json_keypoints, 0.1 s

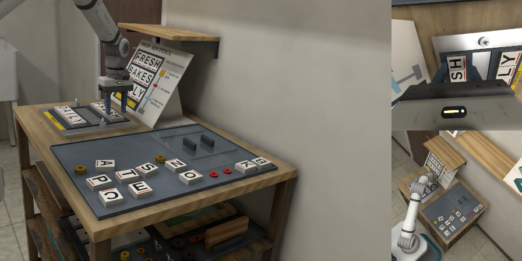R 607 327 53, 0 0 -100, -100 3 0, 48. Base. Camera 72 -747 434, 61 71 -35, 78 -62 9
{"arm": {"points": [606.8, 327.5, 172.9, 640.5, 326.0, 52.8, 572.6, 328.0, 53.0]}, "base": [0.0, 0.0, 0.000]}

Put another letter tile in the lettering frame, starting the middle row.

{"arm": {"points": [595.1, 287.5, 202.6, 628.8, 289.3, 82.5, 561.0, 284.7, 82.7]}}
